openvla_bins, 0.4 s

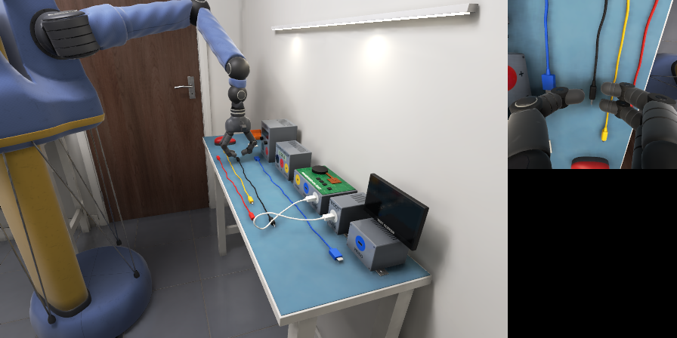R -67 -62 1235, 0 91 41, -96 12 -27, 23, tips 0 -24 159, 15 22 160, -15 22 160. Base. Camera 491, 0 -91 -42

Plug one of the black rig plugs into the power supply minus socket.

126 139 132 130 131 130 35 128 129 128 128 126 127 128 126 127 128 128 128
